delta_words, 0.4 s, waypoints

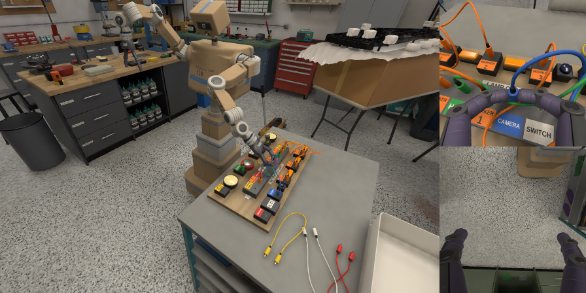R -511 327 1210, -1 100 -2, 80 0 -60, 126, tips 0 -74 146, 0 74 147. L 268 640 724, 73 63 -25, -34 1 -94, 8, tips 0 13 130, 0 -11 132. Base. Camera 1551, 0 60 80, 100 0 0

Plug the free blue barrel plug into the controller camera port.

R right 0i500500500 L left 1 down 8 away 1 tipaway 0 close 8t500488493i500519488 B500500500
